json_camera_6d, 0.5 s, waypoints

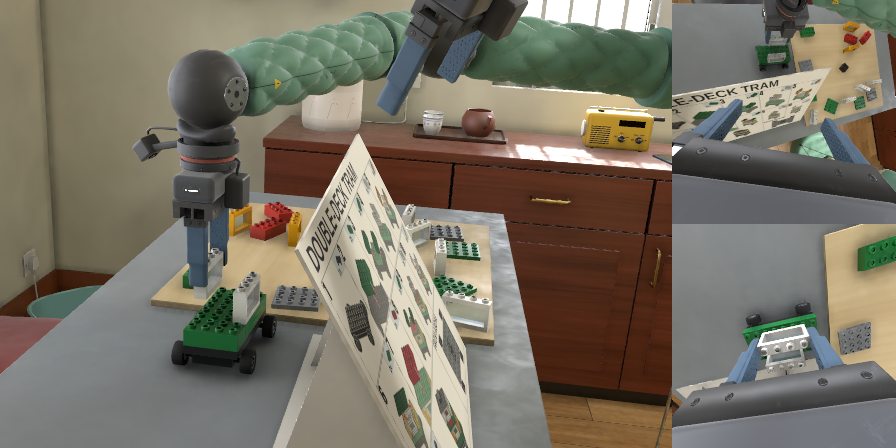R -151 49 942, -5 95 30, 17 -29 94, 63. L 82 -133 744, -37 70 62, 55 -37 75, 110. Base. Camera 440, 5 -95 -30
{"right": {"position": [-0.151, 0.049, 0.942], "rotation": [-0.984, -0.095, 0.153, 0.175, -0.290, 0.941], "gripper": 0.063}, "left": {"position": [0.082, -0.133, 0.744], "rotation": [-0.753, -0.612, 0.244, 0.547, -0.374, 0.749], "gripper": 0.110}, "base": [0.000, 0.000, 0.000]}

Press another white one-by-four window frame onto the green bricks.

{"right": {"position": [-0.152, 0.059, 0.936], "rotation": [-0.983, -0.098, 0.154, 0.176, -0.288, 0.941], "gripper": 0.050}, "left": {"position": [0.082, -0.134, 0.745], "rotation": [-0.753, -0.612, 0.244, 0.547, -0.374, 0.749], "gripper": 0.110}, "base": [0.000, 0.000, 0.001]}
